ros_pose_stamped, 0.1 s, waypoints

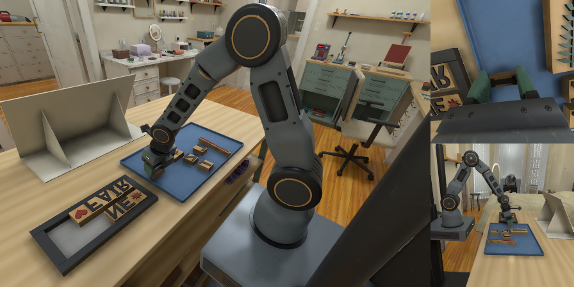R 483 64 878, 34 0 -94, 0 -100 0, 49. Base. Camera 29 413 1351, 45 -71 -55, -81 -58 8
pose: {position: {x: 0.4830, y: 0.0639, z: 0.8778}, orientation: {x: -0.985, y: 0.001, z: -0.174, w: 0.001}}
gripper: {position: 0.0486}
base: {forward: 0.0000, left: 0.0000, turn_left: 0.000}

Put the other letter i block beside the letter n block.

pose: {position: {x: 0.4830, y: 0.0639, z: 0.8838}, orientation: {x: -0.985, y: 0.001, z: -0.174, w: 0.001}}
gripper: {position: 0.0387}
base: {forward: 0.0001, left: 0.0000, turn_left: 0.000}
